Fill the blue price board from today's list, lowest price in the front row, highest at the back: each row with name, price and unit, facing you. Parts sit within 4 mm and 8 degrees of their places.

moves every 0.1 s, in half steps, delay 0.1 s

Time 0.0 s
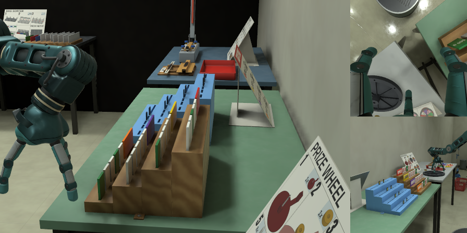C517 R430597450500600500596500529148t500416653i573542653m427542653e391530489

hold
R501500503500496500500t500506500i495497500m505497500
R501498507499488502500t500512500i490494500m510494500
R503498513499478502500t500511500i490494500m510494500
R503496517499472502500t500509500i491495500m509495500
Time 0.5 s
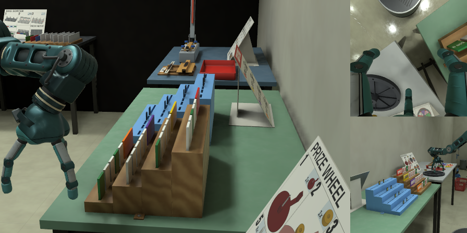C517 R430597451499600500593501536131t500426653i564537653m436537653e390532491

R502494519499468502500t500506500i491495500m509495500
R500492522499464502500t500505500i491495500m509495500
R501492525499462502500t500505500i491495500m509495500
R502490528500462500500t500507500i491495500m509495500
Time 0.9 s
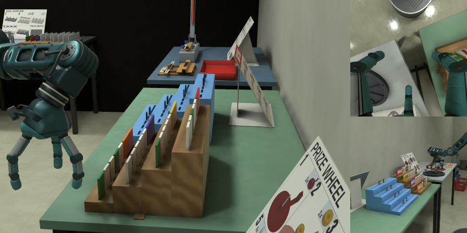C517 R430595455498600499581502558111t500433653i554531653m446531653e387538497

R502488528501462498500t500508500i491495500m510495500
R498486530501462498500t500508500i490494500m510494500
R497486532500462500500t500508500i490494500m510494500
R496484534500462500500t500508500i490494500m510494500
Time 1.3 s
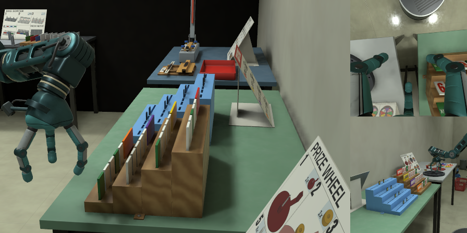C517 R430593461499600499565501576090t500442653i544525653m456525653e383543501

R497482537500462500500t500508500i490494500m510494500
R496482538500464500500t500508500i489494500m511494500
R496482538500462500500t500511500i489494500m511494500
R496480538500462500500t500512500i489493500m511493500
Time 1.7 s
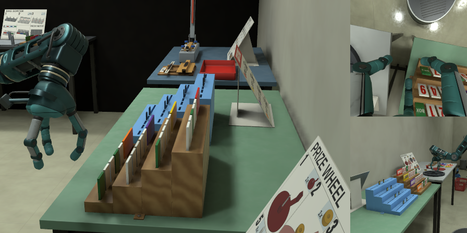C517 R430589469500600498539502592061t500454653i531518653m470518653e377549508

R495478540500462500500t500512500i495497500m505497500
R494478542502462501500t500513499i495497499m506497499
R493480541502462501500t500513499i497498499
R493480541499462502500t500503499i494497498m506497498
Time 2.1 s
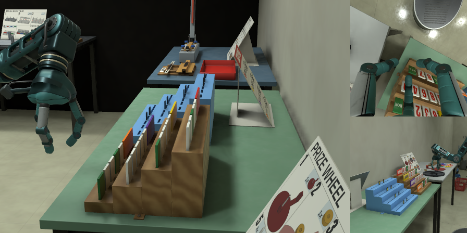C517 R428584478500600499512501599040t500470652i524514652m477513652e372552513

R493478541499462502500t500506497i487493495m512493495
R494478542500462500500t500503500i499500500m500500501
R494480542503464499500t500505499i497498499m503498499
R493478541502464501500t500510497i492495496m509495496
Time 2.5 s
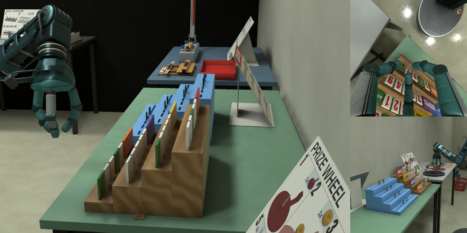C517 R427580486500600498485502599028t500475651i518510651m482510651e368555517

R494478539502464501500t500500501i504502502m496502501
R495480536503466499500
R495484531503470499500
R495488527502476501500
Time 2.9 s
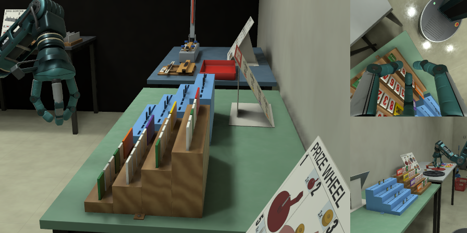C517 R426576494500600499461501592031t500475652i520512652m480512652e366556519

R498492517502484501500
R498496508
hold
hold
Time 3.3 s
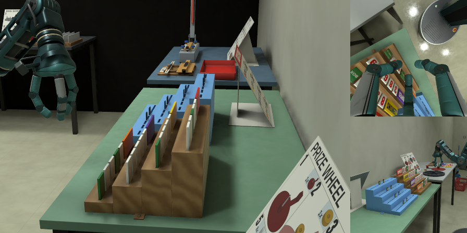C517 R425575496500600500455500589033t500475652i521512653m479512652e365556520

hold
B502500502
B506500509
B512500519
B518500529
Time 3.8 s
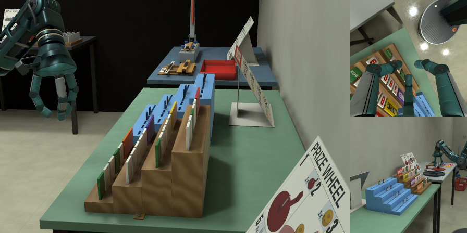C517 R426574497500600500454500589033t500475652i521512653m479512652e366556520

R505502503 B524501538
B530501546
R503500504 B536502554
B540502560
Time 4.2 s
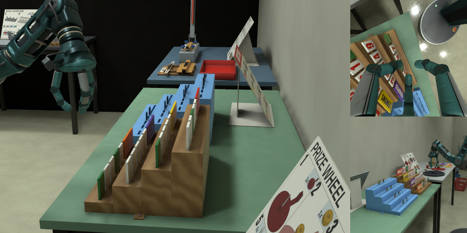C517 R439574514500600500444500583033t500475652i521512653m479512652e378556532

R503500504 B544503567
B548503572
B551504578
R500500504 B553504580
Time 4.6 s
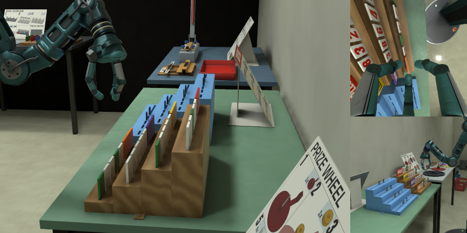C517 R454574546500600500429500570033t500475652i521512653m479512652e391556552

B556504583
B557504584
B556505586
B555505585
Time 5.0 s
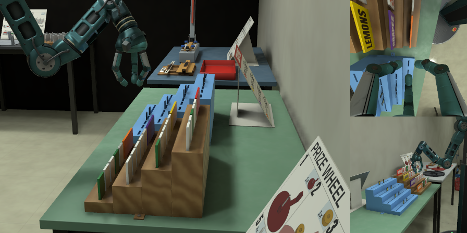C517 R464574583500600500415500553033t500475652i521512653m479512652e400556572

B555505582
B553504578
B551504575
B547504570
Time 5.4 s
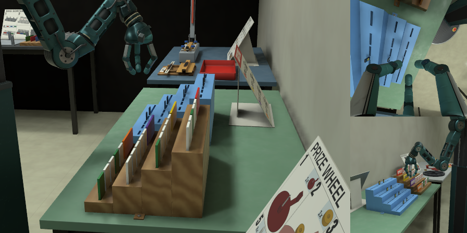C517 R465574626500600500405500531033t500475652i521512653m479512652e406556600

B544503566
B539503558
B534502551
R500500496 B529502543
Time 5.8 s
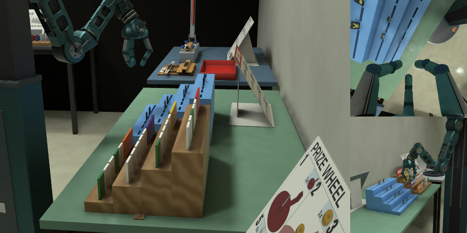C517 R457575664500600500401500510033t500475652i521512653m479512652e405556627

B523501533
B517501525
B511501517
R500498496
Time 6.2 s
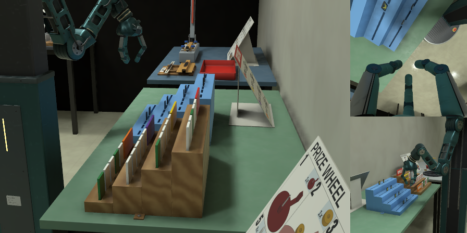C517 R452575679500600500400500501033t500475652i521512653m479512652e403556636

B501501500
B499501491
R501498498 B500501481
B500501472
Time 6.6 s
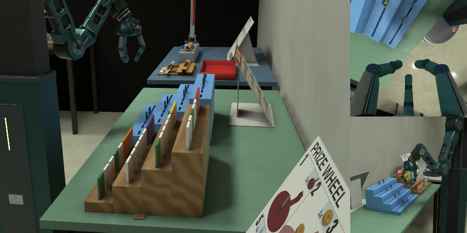C517 R453574678500600500400500503033t500475652i521512653m479512652e404556636

R502500501 B500501463
B500501454
R501500498 B500501446
R502500496 B500501439
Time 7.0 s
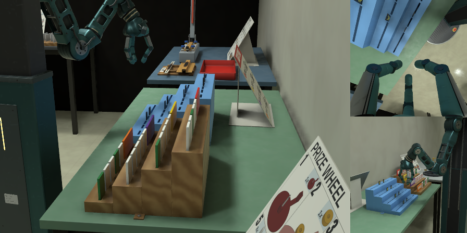C517 R462574670500600500401500514033t500475652i521512653m479512652e410556633

B500501434
B501501428
B501501423
B501501418
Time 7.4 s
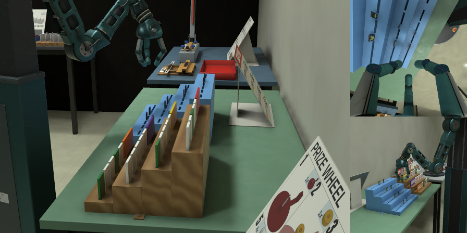C517 R474574655500600500405500530033t500475652i521512653m479512652e415556628

B500501417
B500501415
B501501414
B501501414
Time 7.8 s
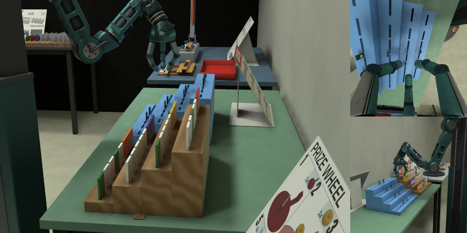C517 R488575627500600500416500555033t500475652i521512653m479512652e424556616

B501501414
B501501416
B501501419
B501501423
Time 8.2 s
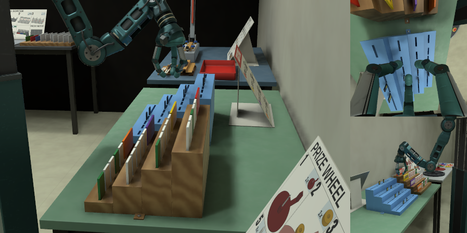C517 R493575600500600500432500573033t500475652i521512653m479512652e429556605

B501501428
B501501434
B501501441
B501502447
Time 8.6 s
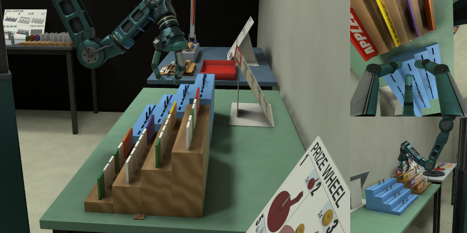C517 R493575580500600500447500585033t500475652i521512653m479512652e430556597

B501502455
B501502463
R499500502 B501502472
B501502480
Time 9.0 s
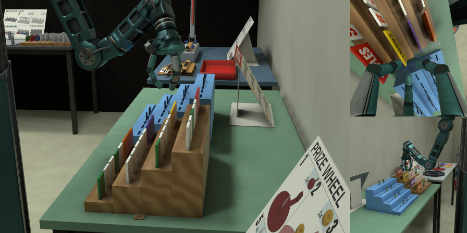C517 R490575565500600500458500591033t500475652i521512653m479512652e431556591

R501500503 B501502489
hold
hold
hold
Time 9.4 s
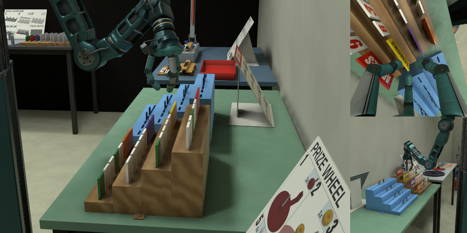C517 R489575561500600500462500593033t500475652i521512653m479512652e431556589

R500496500 B500500500
R500484500e500484500
R500466500e500466500
R500450500e503454499
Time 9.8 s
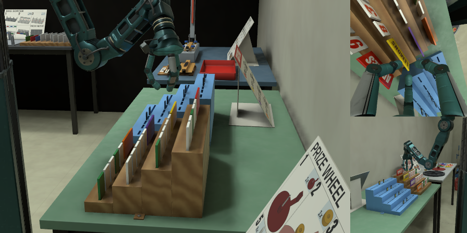C517 R489573561500600500462500593033t500475652i521512653m479512652e431555589

R500448500e505454498
R500450500e504456500
R500458500e500458500
R500460500e497458501
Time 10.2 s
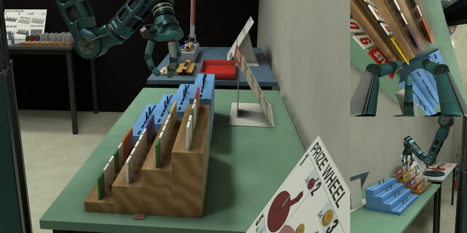C517 R489563561500600500462500593033t500475652i521512653m479512652e432546589

R498468499e493458501
R498482499e493472501
hold
hold
